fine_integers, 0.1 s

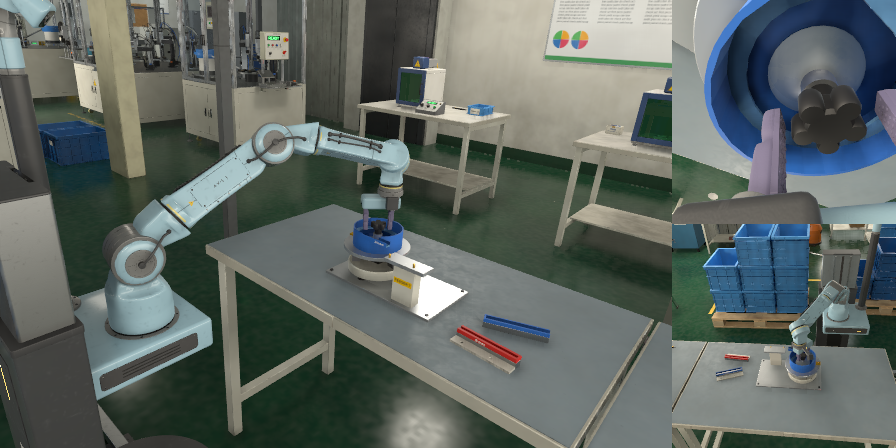R 670 -254 156, 0 0 -100, -75 66 0, 57. Base. Camera -349 -995 661, 68 63 -38, 69 -72 4
66994,-25373,15560,-12970,28601,-8,5684,0,0,0

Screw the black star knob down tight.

67529,-24284,15537,-19408,24739,-44,5684,1,0,0
